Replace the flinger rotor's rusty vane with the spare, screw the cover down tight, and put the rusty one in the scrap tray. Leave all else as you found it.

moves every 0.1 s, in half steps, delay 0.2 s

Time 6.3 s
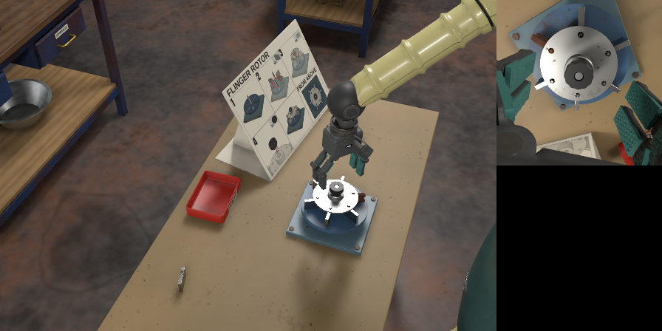C544 R546760509500600500403500476087e646638521

R500518500500598500490e488496470
R500518500500598500500e488494470
R502518499500596500493e487496468
R499518498501584502500e486496464
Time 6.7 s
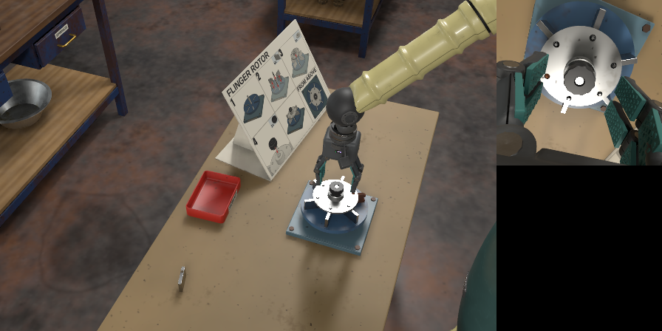C544 R546764509500600500412500548068e643637514

R500518500503566501500e486496464
R500516500500540500500e485500478
R500516500e488502491
R500510500500502500500e494502497
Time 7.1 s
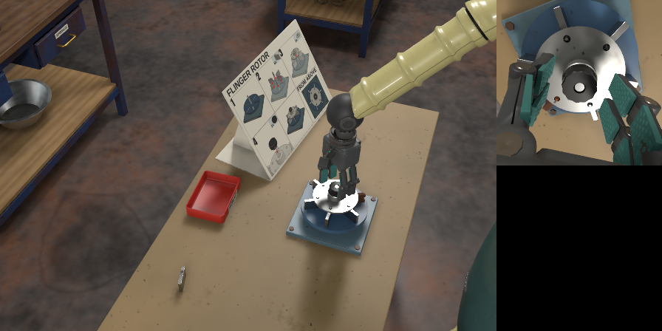C544 R546768509500600500452500588061e640637508

Re498500501
hold
hold
R500500500500500500460
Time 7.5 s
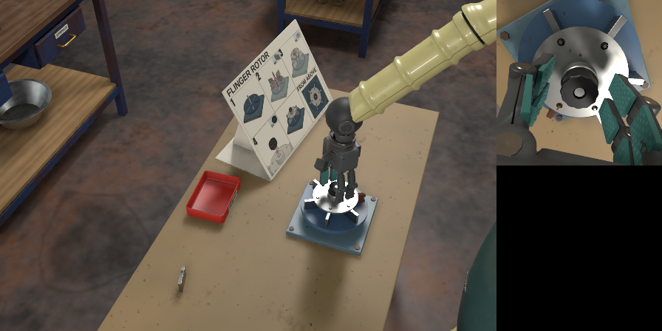C544 R546770509500600500455500589061e639637507

R500500500500500500460
R500500500500500500460
R500500500500500500460
R502500499500500500490
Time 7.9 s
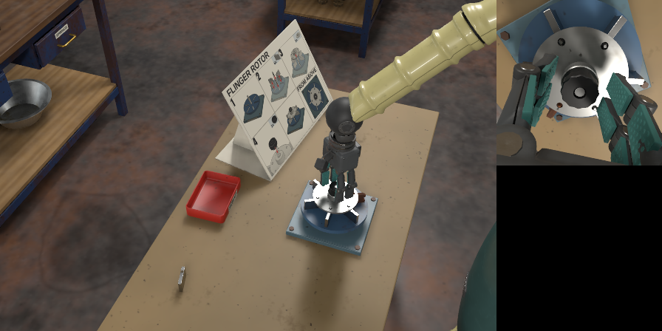C544 R546770509500600500455500589036e639637507

R502500499500500500490
R502500499500492500490
R502500499500456500500
R502500499500416500500e509518592
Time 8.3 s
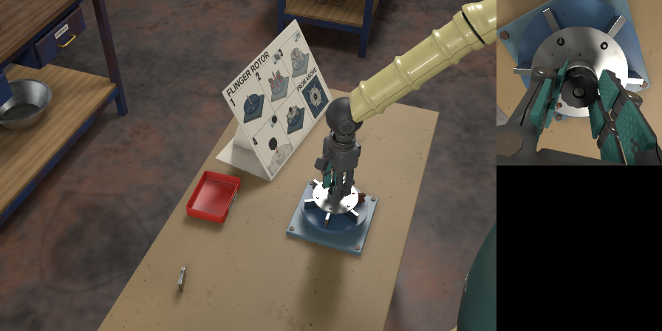C544 R546770509500600500454500589035e639637508

R502500499500394500500
R502500499497390499500e506534621
R502500499497392499500e503542623
R502498499497394499500e500548617
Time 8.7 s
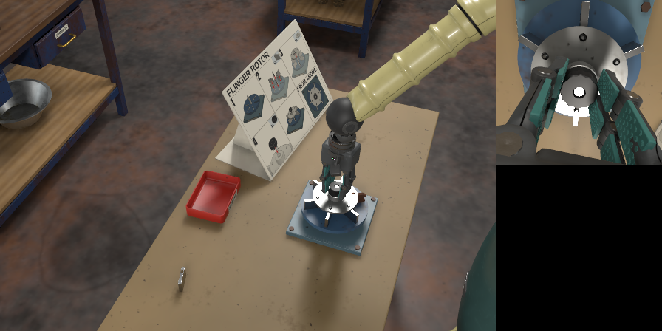C544 R546770509500600501407500537035e641642528

R502498499497394499500
R502498499497394499500e496558606
R502498499499394498500
R502498499499392498500e489564594
